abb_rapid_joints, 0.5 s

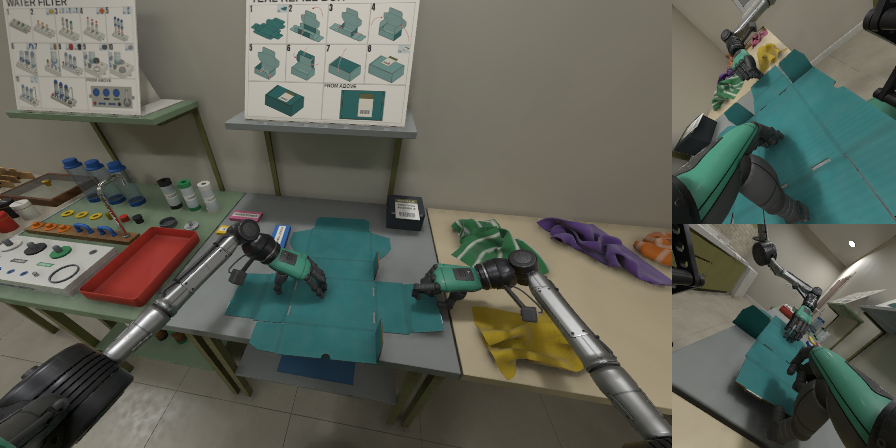R joints 24 32 -16 72 96 -84 -89, 459 -193 23, 3 40 -92, 3 92 40, 30, tips 16 15 107, 16 77 108, 6 43 75, -10 40 66, -21 39 60. L joints 32 28 -32 80 74 -80 -70, 474 128 15, 2 -3 -100, 0 100 -3, 96, tips 16 10 123, 21 -106 124, 4 -105 125, -12 -107 122, -28 -104 102. Torso joints 352. Base. Head 4 38. Camera 98 4 561, 77 6 -63, 7 -100 0
T_ROB_R: MoveAbsJ [23.8,32.1,-16.1,72.4,95.7,-84.0,-89.1], vmax, fine, tool0;
T_ROB_R: g_MoveTo 30.1;
T_ROB_R: Set_thumb [16.2,15.1,107.1];
T_ROB_R: Set_index [16.1,77.0,107.8];
T_ROB_R: Set_middle [6.2,43.4,74.7];
T_ROB_R: Set_ring [-9.6,39.8,66.4];
T_ROB_R: Set_little [-20.7,39.0,59.8];
T_ROB_L: MoveAbsJ [32.4,28.4,-31.5,80.3,73.7,-79.6,-69.8], vmax, fine, tool0;
T_ROB_L: g_MoveTo 96.0;
T_ROB_L: Set_thumb [15.6,10.0,122.7];
T_ROB_L: Set_index [21.1,-105.7,124.2];
T_ROB_L: Set_middle [4.0,-105.4,125.5];
T_ROB_L: Set_ring [-12.5,-106.9,121.5];
T_ROB_L: Set_little [-28.1,-104.4,102.2];
Set_torso [352.2];
Set_base [0.0,0.0,0.0];
Set_head [4.1,37.6];

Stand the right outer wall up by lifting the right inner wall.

T_ROB_R: MoveAbsJ [23.7,29.0,-11.3,72.7,106.3,-87.6,-88.6], vmax, fine, tool0;
T_ROB_R: g_MoveTo 27.2;
T_ROB_R: Set_thumb [16.1,18.1,106.1];
T_ROB_R: Set_index [16.1,77.1,107.9];
T_ROB_R: Set_middle [7.0,43.4,74.1];
T_ROB_R: Set_ring [-9.8,40.1,66.2];
T_ROB_R: Set_little [-21.3,39.0,59.8];
T_ROB_L: MoveAbsJ [32.5,28.1,-32.5,78.8,72.3,-79.5,-69.6], vmax, fine, tool0;
T_ROB_L: g_MoveTo 85.2;
T_ROB_L: Set_thumb [17.0,7.0,123.5];
T_ROB_L: Set_middle [3.0,-99.0,127.5];
Set_base [0.0,0.2,0.0];
